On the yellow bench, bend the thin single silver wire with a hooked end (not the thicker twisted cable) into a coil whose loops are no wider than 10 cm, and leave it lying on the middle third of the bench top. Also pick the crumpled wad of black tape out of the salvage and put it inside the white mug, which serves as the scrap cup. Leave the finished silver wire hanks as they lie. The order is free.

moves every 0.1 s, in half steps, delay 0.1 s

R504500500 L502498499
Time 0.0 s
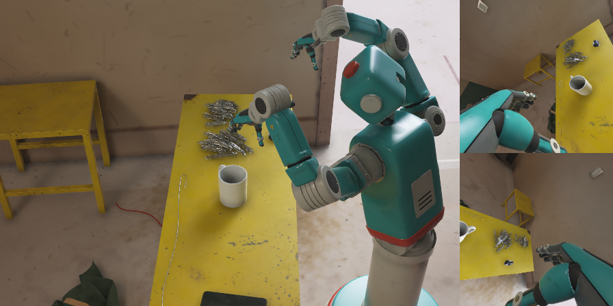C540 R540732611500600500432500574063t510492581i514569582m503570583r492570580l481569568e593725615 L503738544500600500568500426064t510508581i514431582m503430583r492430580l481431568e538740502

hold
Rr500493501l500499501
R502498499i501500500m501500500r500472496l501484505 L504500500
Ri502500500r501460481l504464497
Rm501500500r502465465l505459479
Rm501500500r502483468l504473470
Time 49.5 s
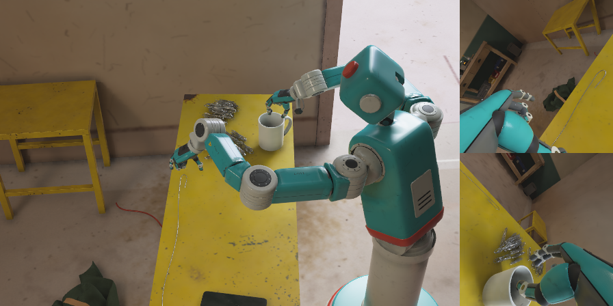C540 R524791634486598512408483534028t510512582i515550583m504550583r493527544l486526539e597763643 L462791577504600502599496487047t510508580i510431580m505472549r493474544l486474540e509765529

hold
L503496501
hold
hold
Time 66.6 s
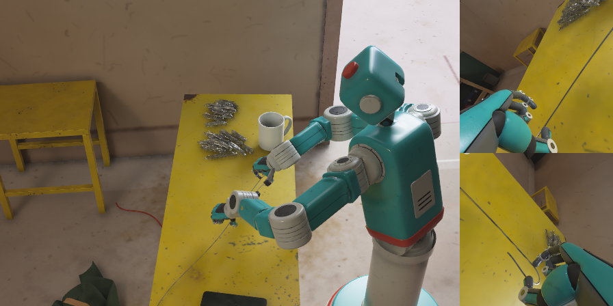C540 R513816591509599513422499562008t511516572i512540573m504529546r493527540l486526537e567780608 L488824557508599511583500445018t510489572i511451573m504472549r494474544l486474539e526767501

L503512501t501492499i501505499m500500499r500500499
L503504501t501500500i499497501m500500501r500500501
Lt500501500
hold
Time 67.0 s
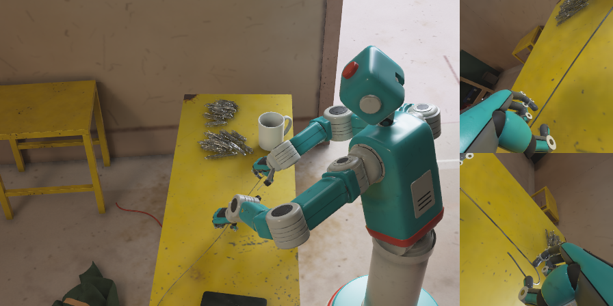C540 R513816591509599513422499562008t511516572i512540573m504529546r493527540l486526537e567780608 L488827558508599511583500445012t511485572i511455572m504472548r494473543l486474539e525768502

hold
Lt501494500i501505500
hold
Li501505500
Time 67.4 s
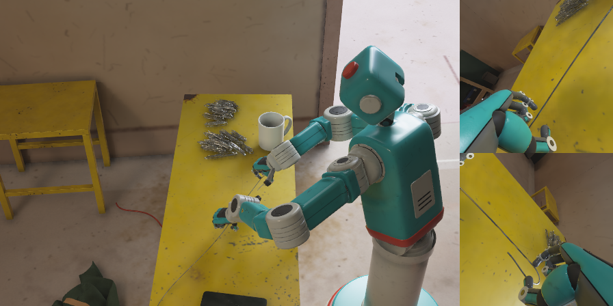C540 R513816591509599513422499562008t511516572i512540573m504529546r493527540l486526537e567780608 L488827558508599511583500445012t511485572i511454573m504472549r494473544l486474539e525768502

Li500505500
Lt500499500i500505500
Lt499501500i500505500
Lt499504500i501505500
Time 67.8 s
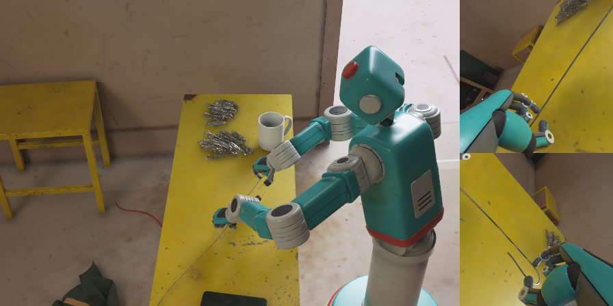C540 R513816591509599513422499562008t511516572i512540573m504529546r493527540l486526537e567780608 L488827558508599511583500445005t512481572i512460573m504472549r494473544l486474539e525768502

Li500505500
Li501505500
Lt500497500i500501499
Lt501492498i501504497m500500499r500500499
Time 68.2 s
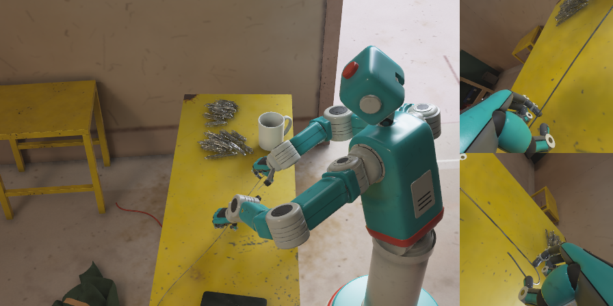C540 R513816591509599513422499562008t511516572i512540573m504529546r493527540l486526537e567780608 L488827558508599511583500445006t511484572i512465573m504472549r494473544l486474539e525768502

Lt500494500i500502499
Lt500495500
Lt500496501
Lt500496501m500500501
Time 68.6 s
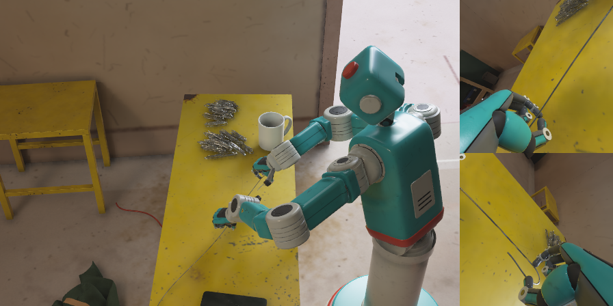C540 R513816591509599513422499562008t511516572i512540573m504529546r493527540l486526537e567780608 L488827558508599511583500445000t511477572i513467572m504472548r494473543l486474539e525768502

Lt500496500
Lt500495500r500500501
Lt500499499
Lt501495497i501505497m500500499r500500499
Lt501497498i501504498m500500498r500500498l500500498
hold
Rt501504499 Lm500500498r500500498l501500498
Rt501500500i499502500r500500501 Lm500500498l501499499
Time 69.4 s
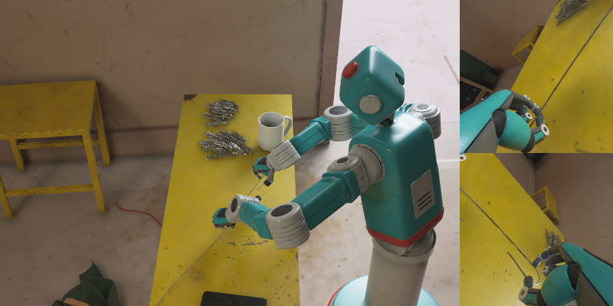C540 R513816591509599513422499562008t511516572i512540573m504529546r493527540l486526537e567780608 L488827558508599511583500445000t511474572i513467572m504472548r494473542l486474538e525768502

Rt500491501i499513501m500500502l500500501
Rt499486500i498520500m500500503 Lr500499499
Rt499486501i499518500r500500501 Lt501496497i500505497
Rt499491499r500500501l500500501 Lt501492495i501508494m500499499l500500499
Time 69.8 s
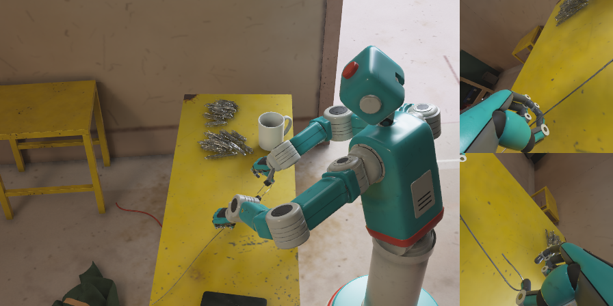C540 R513816591509599513422499562020t511509573i511551574m504529547r493527541l485526538e567780608 L488827558508599511583500445000t511474572i513467572m504472546r494473541l486473537e525768502

Rt500496500r500500501 Lt502490494i501510493m500500498r500500498
Rr500500501 Ll500500498
Rr500499501l501500501 Lm500500498
Lm500500498r500500498
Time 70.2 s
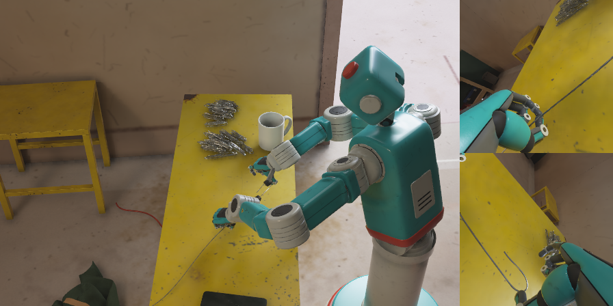C540 R513816591509599513422499562034t510501573i510561574m504529549r493527542l485526539e567780608 L488827558508599511583500445000t510473571i513468572m504471544r494473539l486473536e525768502

R505498502 Ll500500499
R515494511 Lt503490494m500499499
R530490524 Lm500499499r499499499l500499499
R544484538e522490558
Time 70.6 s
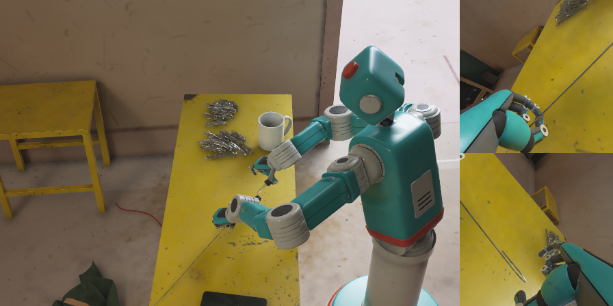C540 R514815592509599513422499562034t510501573i510561574m504529549r493526543l486526539e567781610 L488827558508599511583500445000t510473571i513468572m504471542r494473537l486473534e525768502

R557484548497502499500e531484569 L504496500
R567488550483506496500e544484577 L506492504501500497500
R571496544465510493500e557496578 L511486511502502495500
R567506530441518490500e566520568 L516480517501506491500
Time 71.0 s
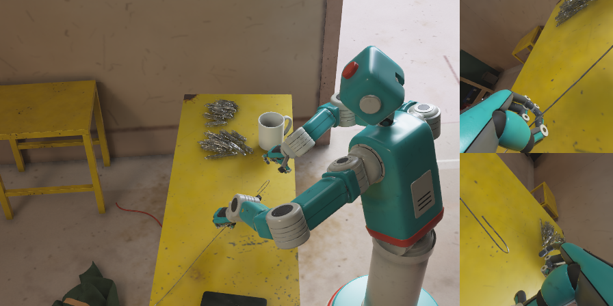C540 R527813602511599504424506564034t510501573i510561574m504529549r493526543l486526539e577778628 L489826558509599512583499445000t510473571i513468572m504470542r493472537l486472534e525768502

R561512516424524484500 L520474522501506487500
R554508503416528481500 L524468527501508482500
R547496493416530481500 L526464530502508480500
R540484487418534480500 L529456533501510478500
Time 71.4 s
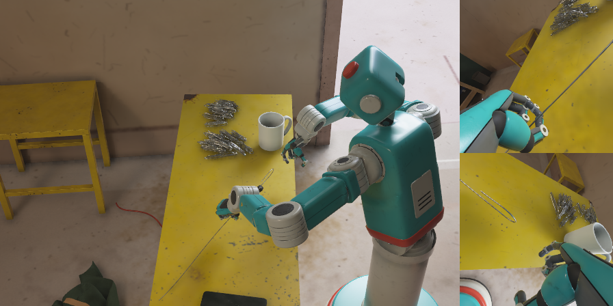C540 R538814603517589458436543563034t510501573i510561574m504529549r493526543l486526539e587785636 L492822562519598512580492441000t510473571i513468572m504470542r493472537l486472534e524767502

R534472483417536479500 L532452534502512473500
R529462486417538474500 L535448535503514471500
R523452488418538472500 L535446535503514471500
R516444491420538471500 L531446532502514469500
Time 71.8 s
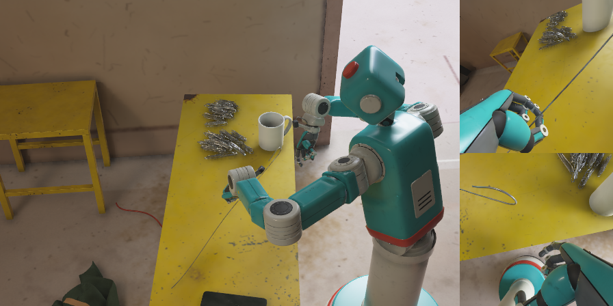C540 R544808599510546412460583539034t510501573i510561574m504529549r493526543l486526539e597792638 L499812570537592511573478435000t510473571i513468572m504470542r493472537l486472534e522768505

R510438493420538469500e526518500 L528448530502514469500
R506434500421536466500 L527448528504514468500
R502430506421534466500 L526448526502514469500
R497430512422532464500 L522450521503514471500
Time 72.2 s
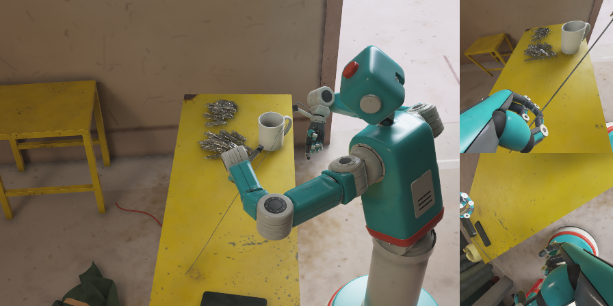C540 R546794598488490401486599492034t510501573i510561574m504529549r493526543l486526539e603797638 L505801576558581508559465427000t510473571i513468572m504470542r493472537l486472534e517769511

R492432517423530461500 L519452518503514471500
R488436518423528461500 L516454513503514471500
R485438517421526462500 L513458510503512471500
R477440512426522464500 L509462507502510475500
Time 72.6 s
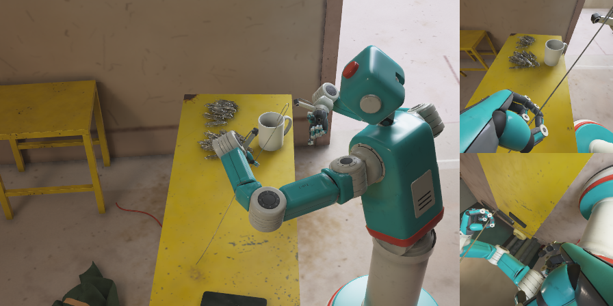C540 R543779602458448426504580441034t510501573i510561574m504529549r493526543l486526539e607801637 L509791580575567502542455421000t510473571i513468572m504470542r493472537l486472534e513770517

R467442505437518468500 L508468503501510478500
R458448494458512479500 L506474500501508482500
R455454482478506490500 L504478498502508484500
R458464479 L501484497502506488500
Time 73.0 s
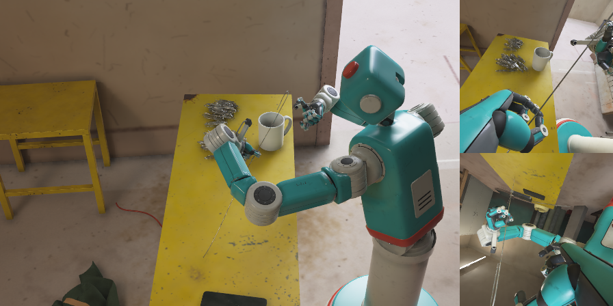C540 R535767604436434460509545411034t510501573i510561574m504529549r493526543l486526539e604802634 L511784581585553497529450418000t510473571i513468572m504470542r493472537l486472534e512770522

R466474482 L501488497501504491500
R482484488500500500500 L501492497
hold
hold
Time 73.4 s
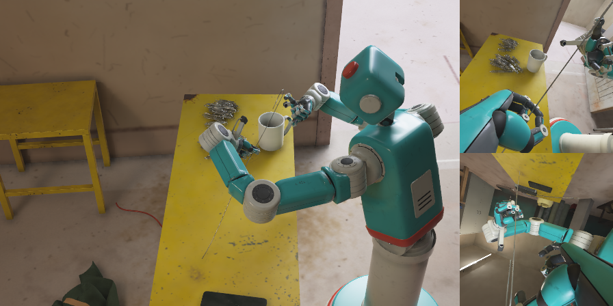C540 R528761601435434463509542410034t510501573i510561574m504529549r493526543l486526539e596799634 L510781580588547495522449417000t510473571i513468572m504470542r493472537l486472534e511770523

R504500498
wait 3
Rt500500502i500501503m500500503r500500501
Rt500497506i501504507m499503515r500499509l500499503
Rt500494508i503507508m499517529r499507526l500500517
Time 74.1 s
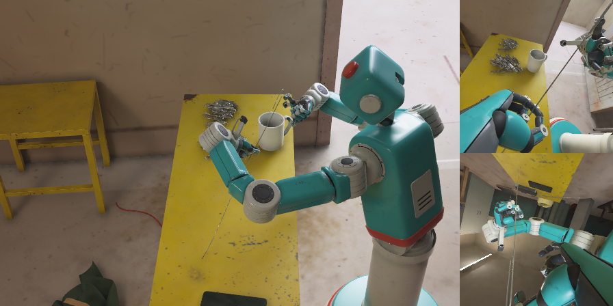C540 R528761601435434463509542410035t510500574i510562575m504529551r494526544l486526540e596799634 L510781580588547495523449417000t510473571i513468572m504470542r493472537l486472534e511770523

Rt501492506i504506505m499534530r498530535l498515530
Rt500495503i502502502m502535519r498541527l495538526
Ri501500500m499526506l495542512
Rt499499500m499513500r500520501
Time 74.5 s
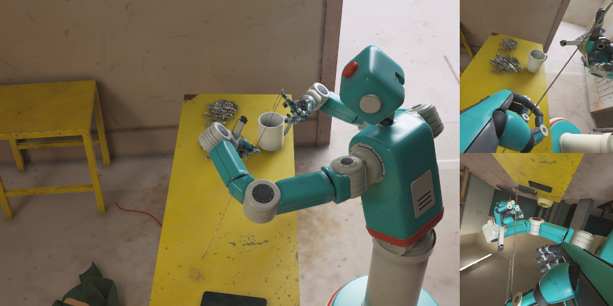C540 R528761601435434463509542410062t511493581i513569582m504561583r492556581l483548572e596799634 L510781580588547495523449417000t510473571i513468572m504470542r493472537l486472534e511770523

Rr500509499l500512496
R500500500i500501500l500504498
R491504499495500504500
R480506498491500508500
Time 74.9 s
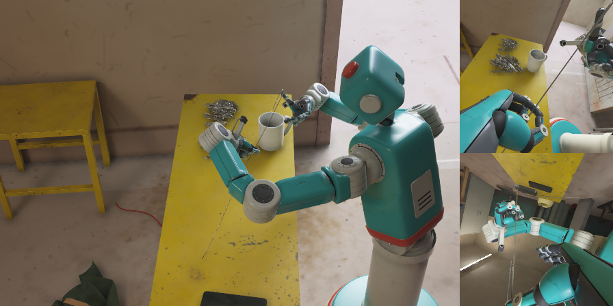C540 R527761601435433463509542409063t510492581i514570582m502570583r491570580l482568568e596799633 L510781580588547495523449417000t510473571i513468572m504470542r493472537l486472534e511770523

R470500495491500508500
R466492491492500508500
R472482490
R481478491499502503500
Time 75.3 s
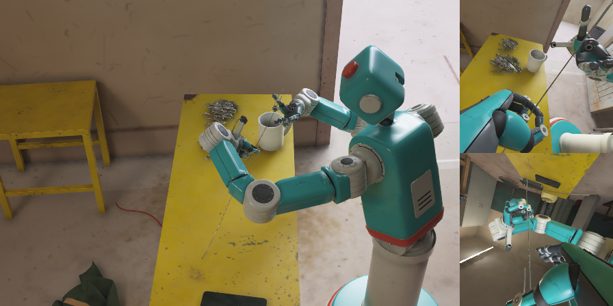C540 R520760599439428468507536407063t510492581i514570582m502570583r491570580l481569568e589800628 L510781580588547495523449417000t510473571i513468572m504470542r493472537l486472534e511770523

R491484493509510505500
R498494496517522510500
R502498499526532515500e516488523
R502500499534540518500 Le499494503
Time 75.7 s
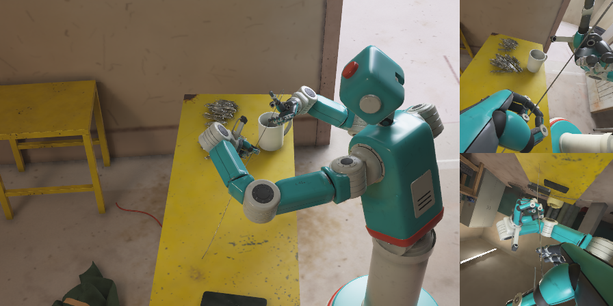C540 R518759598439427468495544410063t510492581i514570582m502570583r491570580l481569568e588798629 L510781580588547495523449417000t510473571i513468572m504470542r493472537l486472534e511770523

R504500494538546519500
R505498491539548520500 L503498501
R501490502540546522500e521438543 L496490517
R495482515542542521500e518394549 L488482533499498503500
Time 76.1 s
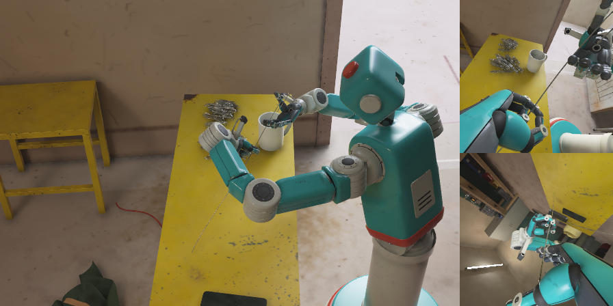C540 R518759598439427468461562432063t510492581i513570582m502570583r491570580l481569568e593793636 L510781581588547495523449417000t510473571i513468572m504470542r493472537l486472534e511769523

R494472526542542521500e516354539 L489474546500496504500
R498466531542542523500i501500500e516350517 L494468552502494506500
R500462537548544527500t499501500 L498464557502492506500
R503458544560548533500 L506460571505490507500
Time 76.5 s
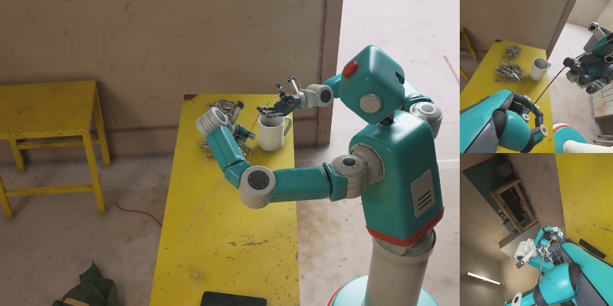C540 R517753603441428464435569469063t511492581i513569582m502570583r491570580l481569568e597766644 L507775591587550498527450417000t510473571i513468572m504470542r493472537l486472534e509767532

R509458553567554539500i502501500 L515458583508488509500
R516468554571556546500 L525466589514486507500
R522480552573554549500 L530474587518486506500
R528490547571552555500i502501500e503506503 L537480582519486505500
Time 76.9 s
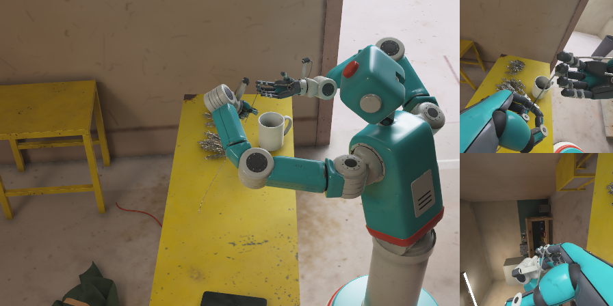C540 R519746614446432451416547527063t511493581i514569582m502570583r491570580l481569568e601749641 L510768608584554509536457417000t510473571i513468572m504470542r493472537l486472534e508764544

R535496542568550558500e498516505 L543482575521486504500
R541502535567550561500t498499500e495528509 L548490562519488505500
R544504527563550562500t498498499i501501500e491536510 L547496550517490504500
R547492519558552565500m501502499e492530508 L545488535514492503500
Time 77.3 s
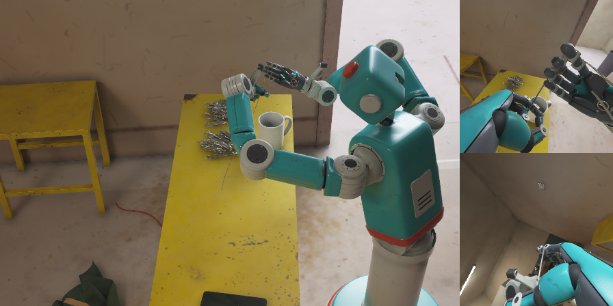C540 R526746622452438437427488567063t510493581i515570582m502569583r491570580l481569568e602751642 L518765623581555523544470416000t510473571i513468572m504470542r493472537l486472534e509763552

R549476514552554567500e488522503 L544476523510494502500
R551468507550556568500e489512500 L548470510506498504500
R549468499549558569500t499500499i500499500 L548470501503502503500
R550476490546558567500t499501500m502502500e488524503 L551478492503502501500
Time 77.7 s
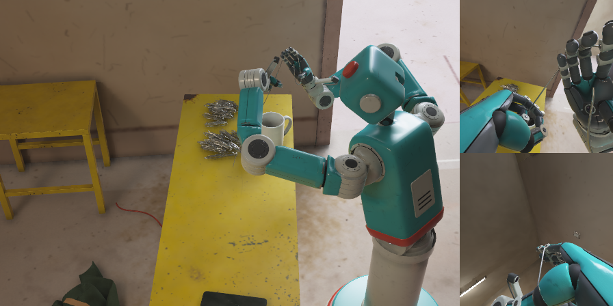C540 R536742625455441433474436573063t510492581i515571582m502569583r492570580l482569568e601755643 L527761628578555529548477415000t510473571i513468572m504470542r493472537l486472534e510762554

R548486484544558568500t499502500 L553486482503502501500
R545496479544558568500t500502501r500501500e493538505 L555496470501502502500e497500497
R540504472546558567500t500503501i500501500e493544505 L553506462501502502500e496500476
R534514468545558566500t500503501e493546505 L550518455e491498465
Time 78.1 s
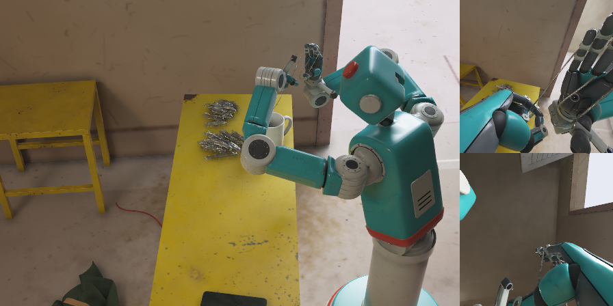C540 R545740621455441433537419546063t510494581i514568582m503570583r492570580l482568568e600760644 L538759624578556528546478414000t510473571i513468572m504470542r493472537l486472534e510760552

R529522466543558566500i500502499e489536500 L543526452501502502500
R519532464543558566500t500501500m500501500 L522534460
R511538460545558566500 L503536471
R503544462544558564500l498501499 L489542474500500500500
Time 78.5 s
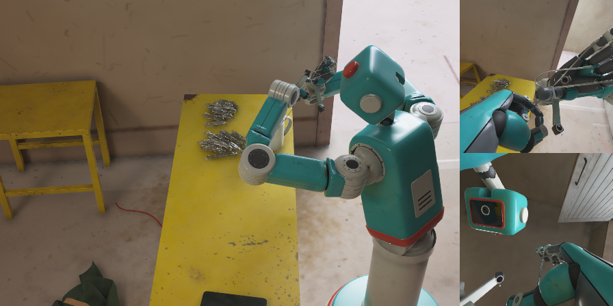C540 R550745614455440433581442498063t510496582i513569582m504571583r492571580l482568568e600766645 L544764616578556528546479414000t510473571i513468572m504470542r493472537l486472534e508761544

R497546462544556564500m499500500 L484546472
R489548463544556564500m499500499 L479550472
R482550467545558566500l498502499e495498498 L475552472
R475550472545558566500t497499499e497496499 L471550473
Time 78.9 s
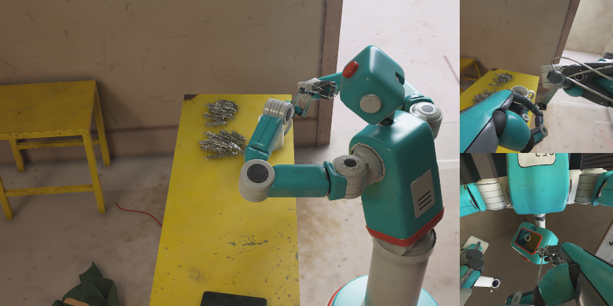C540 R549756607456440433587490451063t512496582i513569582m503570583r492571580l482567568e599768644 L540774610578556528546479414000t510473571i513468572m504470541r493472537l486472534e508766536

R470548476544558564500l498503498 L470548476
R464544483544558564500 L469546478
R460540487545558566500t497498500i502502499 L468542481
R456532495544558564500m500501500e505502502 L468536485
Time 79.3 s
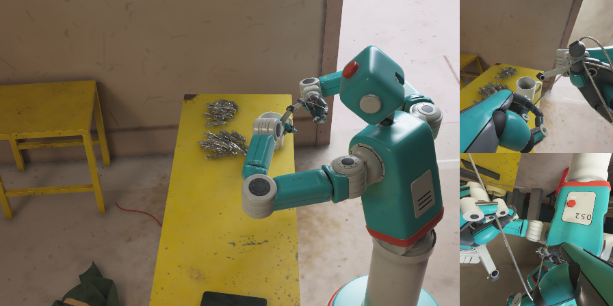C540 R541766602456441433552544427061t511498581i513569582m503570582r492571580l481568568e599768645 L534784605578556528546479414000t510473571i513468572m504470541r493472537l486472534e510771528

R457526501544558564500e505502502 L471530488
R457518507544558564500 L474520494
R462510512540554559500 L480512498
R478504509525534537500i502503499 L489506500
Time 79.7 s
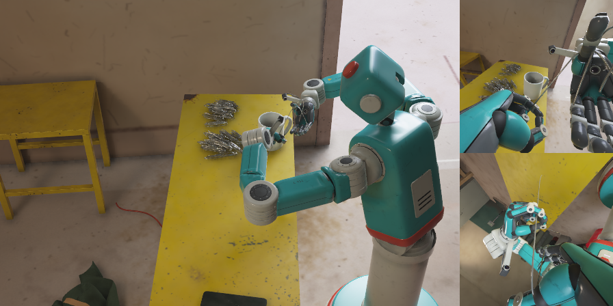C540 R532771603456441432494577437063t510497582i514569582m503570582r492571580l481569568e601769645 L527790603578556528546479414000t510473571i513468572m504470541r493472537l486472534e511773524

Rt499499499 L497502499
R502498499
Ri501502499l499502499
Rt500497499
hold
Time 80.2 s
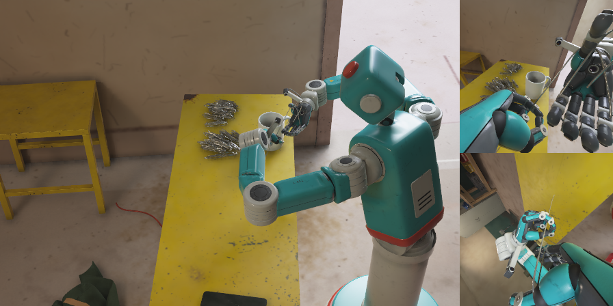C540 R530771603455441433479580443061t509499582i514570582m503570582r492571580l481569567e603770646 L526791603578556528546479414000t510473571i513468572m504470541r493472537l486472534e511773524

Rt501497499
Rm500500501
Rt501497500
hold
Rt501497500i500502499
Ri500502499
hold
Rt501498499m500500499l499501499e497518499
Re497538497
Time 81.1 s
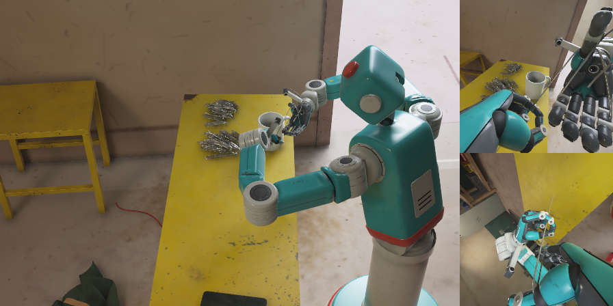C540 R530771603455441433480580443062t510497582i514569582m503570583r492571580l482569567e603771646 L526791603578556528546479414000t510473571i513468572m504470541r493472537l486472534e511773524

Rm500500499e498548494
Ri501503498e496552491
Re493552488
Ri501504498l498501500e491552484
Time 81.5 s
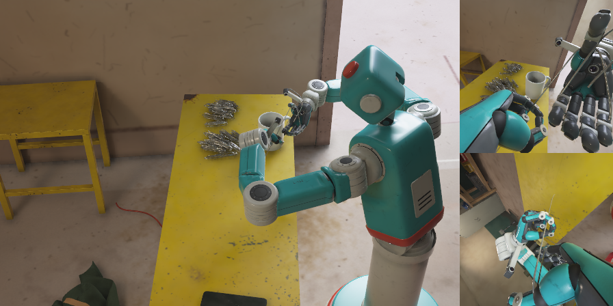C540 R530771603455441433480580443061t511498582i514569582m503569582r492571580l482568567e603779645 L526791603578556528546479414000t510473571i513468572m504470541r493472537l486472534e511773524

Ri501504498e490552481
R497498503505506507500i501504498e490542482 L501498502
R488498507514516518500i501504498 L497500503501498497500
R479498511522524527500i501504498m500501500 L488500507502496495500
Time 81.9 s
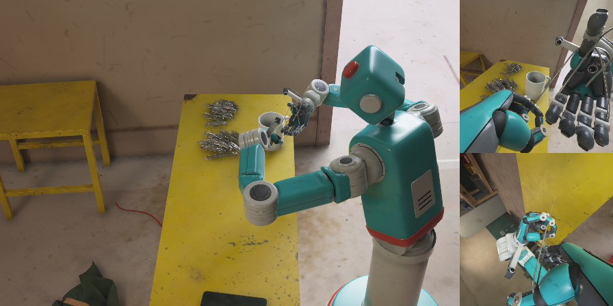C540 R529772604455441433476581446062t512498582i514569582m502569582r492571580l481569567e602789642 L526791604578556528546479414000t510473571i513468572m504470541r493472537l486472534e511773524

R472496512530528535500i501505497 L477498512503494492500
R470492511538530538500 L470496517506490489500
R468490507545532540500l500499500 L465494519509488485500
R469486504548530543500 L466492517512488482500
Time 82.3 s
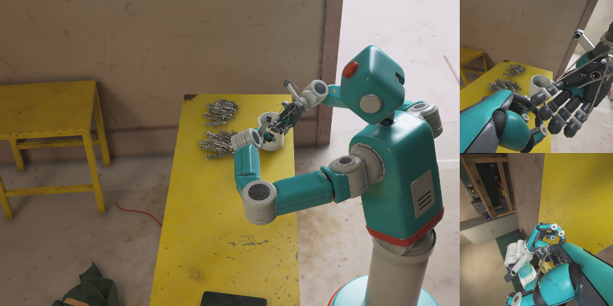C540 R523771606455446428447580473062t512498582i514570582m502570583r492571580l481569567e600789641 L520790607580550534549479416000t510473571i513468572m504470542r493472537l486472534e510774526

R472482501549528544500 L469490513511486480500
R475478498549526544500t498497499m501501500l499500500 L475486508510486478500
R479472496549524544500l499500500 L482484503510486476500
R483468496547522545500t498497500i502504498 L489482500507486475500
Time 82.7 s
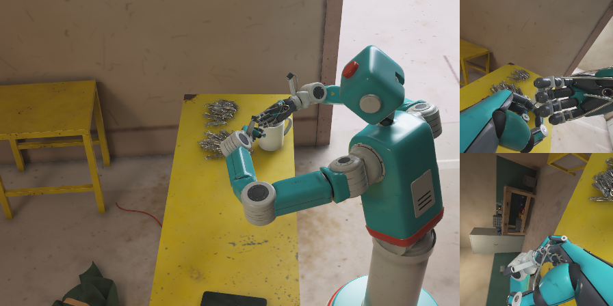C540 R516768606456459420422562512062t512499582i513571582m502570583r492571580l482567568e597786641 L514788610583534545554477419000t510473571i513468572m504470542r493472537l486472534e510776528

R490466496544520547500 L496478500505488476500
R495464498540518548500t498498500i502504498 L504474498501490478500
R499462498535518548500t498499499l500499501 L510470498499490477500
R504460500532518550500l500498501e491510493 L516470497494490476500
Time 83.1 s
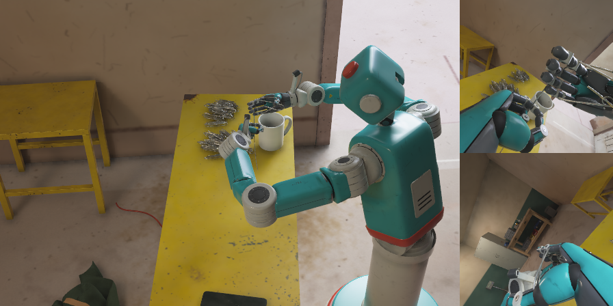C540 R513761606456469416411525537063t511497582i514572581m502570583r492571580l482567568e595782641 L512783610583519553556470423000t510473571i513468572m504470542r493472537l486472534e510776526

R512458502528518551500m501501500l500497501e495502498 L521470498491492478500
R516460502526518550500l499497501e502480506 L525468498489492479500
R520460500526516550500l499498501e503474507 L529468496488492477500
R522462501526518550500l499498501e499486503 L534468494488492477500
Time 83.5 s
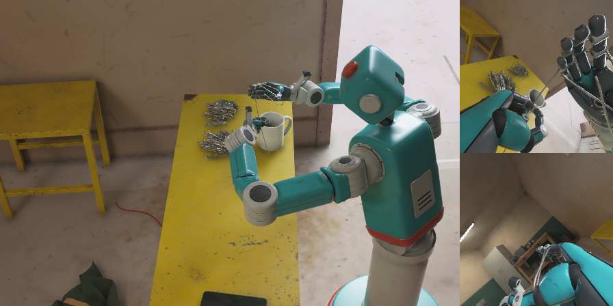C540 R515752608456470415416480551061t511499582i514571581m503570583r492570580l482564569e595780641 L517775609582507557554454429000t510473571i513468572m504470542r493472537l486472534e511773524

R524466496526516550500i502503498l499498501 L542468491488492477500
R526468495525516548500l499497501 L547466489487492475500
R526470495525516548500m500501499 L553464486487490475500
R528472495524518546500 L557462487487490475500
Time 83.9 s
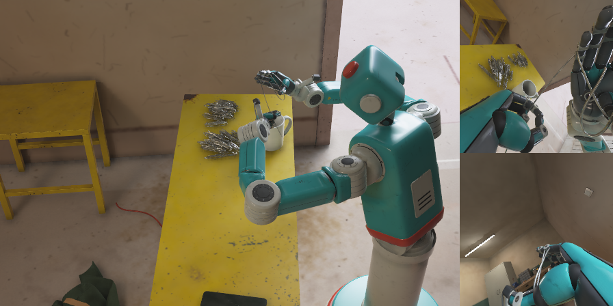C540 R519746608456470415433448553061t511499582i514571582m503570583r492570580l483562570e595781641 L525769608579500561549441436000t510473571i513468572m504470542r493472537l486472534e511770522

R530476494524516546500l498499501 L561460485486492473500
R530478494524516546500 L563458484486492471500
R529482492524516546500 L565456485486490473500
R531484491523516544500m500503499 L561462485485490474500
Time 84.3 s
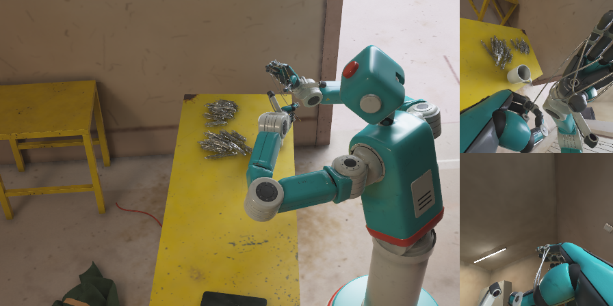C540 R524742607456470415461421548061t511499582i514571582m503569583r492570580l483562570e594781641 L537761605574491567541426446000t510473571i513468572m504470542r493472537l486472534e512766521

R531488491523514544500 L548476486484490472500
R530492489523514544500 L535486490485490469500e502484504
R529496488523514544500l498500500 L527488493485490469500
R524496490517512534500i501503498 L518488497488492477500
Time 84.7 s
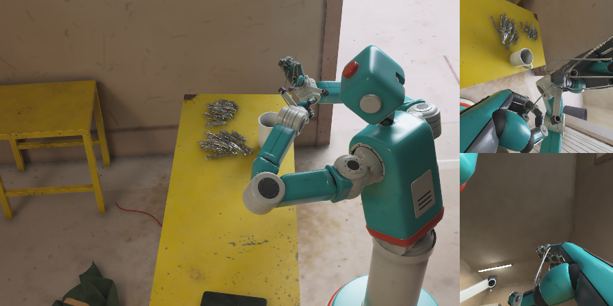C540 R530740605456470415494407536061t511499582i514571582m503569583r492570580l483562570e593781641 L545756603566485573528414457000t510473571i513468572m504470542r493472537l486472534e512762522

R516498496510506518500t499496499i501503498
Rm500503499
hold
R502498499 L504498500500500500500
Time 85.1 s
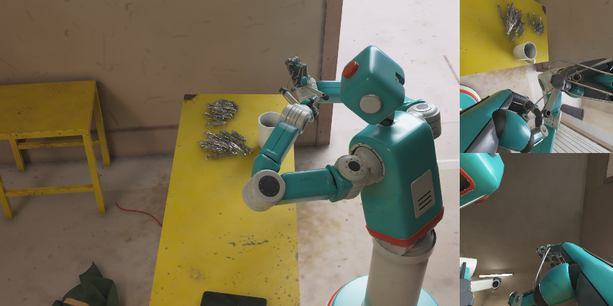C540 R533740604456471415506405530061t510499582i514571581m503570583r492570580l483562570e593781640 L547755603563483576522411461000t510473571i513468572m504470542r493472537l486472534e512761522

Ri502503498
Ri502503498r499501499l497500500
Ri502503498
Ri502503498
Rt500497500i502503498
Ri502503498m500503500
Rr500501500
Rl498500500
R504500498505504513500 L502496499498498496500
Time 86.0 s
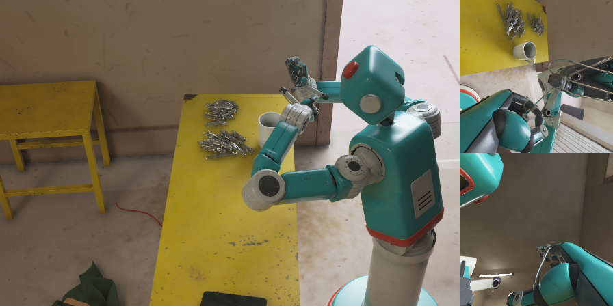C540 R532740604456471415506405530063t511498582i514572581m502572583r492570580l483562570e593781640 L547755603563483576522411461000t510473571i513468572m504470542r493472537l486472534e512761523

R504500498519514540500m500500499 L499490503495496487500
R502502499530522561500t499497499i502502499l498500500 L495486509492496486500
R501504497535524568500e462470481 L490484513496498495500
R501504497535524568500m500501500e467456484 L488480514502502506500
